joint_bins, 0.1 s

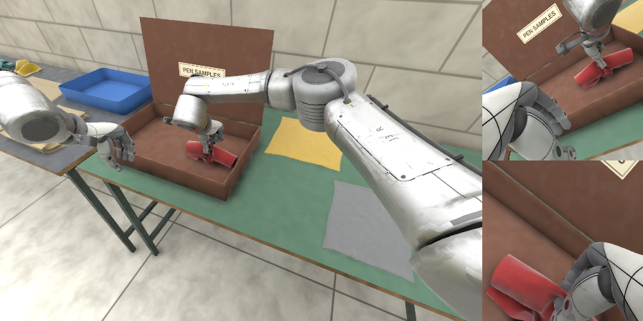R joints 93 18 -92 58 -115 75 -85, 739 28 871, 0 0 -100, 88 -48 0, 0, tips 18 38 122, 20 54 123, 7 48 68, -11 47 61. L joints 73 81 -69 111 -103 53 -145, 586 257 974, 0 0 -100, -95 32 0, 25, tips 15 -30 135, 25 -71 135, 7 -71 135, -11 -72 131. Torso joints 668. Base. Camera 135 -9 1373, 72 -9 -69, -12 -99 0

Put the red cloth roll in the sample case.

128 127 128 130 128 129 131 0 128 128 128 128 128 128 128 128 128 128 128 128 128 128 128 128 128 128 128 61 128 128 128 128 128 128 128 128 128 128 128 128 128 128 128 128
